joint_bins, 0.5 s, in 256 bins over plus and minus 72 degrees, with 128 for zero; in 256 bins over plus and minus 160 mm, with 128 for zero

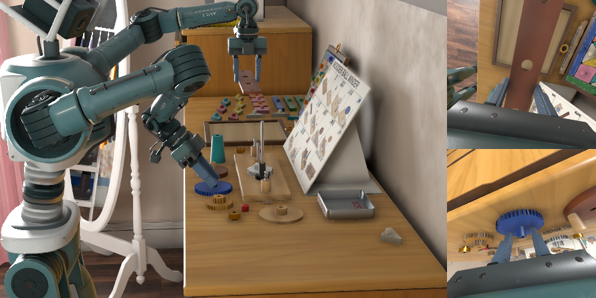R joints 111 0 -117 119 -116 83 -47, 401 5 1059, 64 -12 -76, 18 98 -1, 38. L joints 123 50 -116 64 -72 100 101, 524 417 1231, -1 0 -100, 100 0 -1, 51. Torso joints 501. Base. Camera 333 -1755 1660, 5 96 -28, 100 -6 -1

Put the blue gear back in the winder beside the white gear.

128 127 128 128 128 129 128 0 128 128 128 128 128 128 128 96 128 128 128 128
